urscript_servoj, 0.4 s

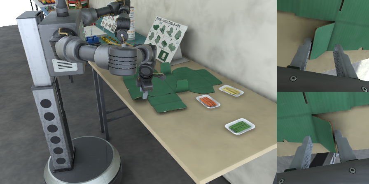R joints 98 54 -108 121 -58 10 -30, 431 -245 884, -5 39 -92, 12 -91 -39, 40. L joints 98 32 -110 136 -52 -14 16, 382 106 883, 6 -39 -92, 13 -91 39, 40. Torso joints 689. Base. Camera 269 -1344 1517, 11 86 -49, 99 -14 -3
servoj([1.7124, 0.9364, -1.8897, 2.1192, -1.0057, 0.1667, -0.5161]) # right
rq_move(161) # right
servoj([1.7187, 0.5628, -1.9235, 2.3732, -0.9015, -0.2386, 0.2739]) # left
rq_move(161) # left
set_torso([0.689])
set_base([0.000, 0.000, 0.0000])

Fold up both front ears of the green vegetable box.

servoj([1.7013, 0.8703, -1.8381, 2.1769, -0.9172, 0.1689, -0.3764]) # right
rq_move(162) # right
servoj([1.7081, 0.4672, -1.8502, 2.3212, -0.8492, -0.2442, 0.3234]) # left
rq_move(162) # left
set_base([0.000, 0.000, 0.0002])
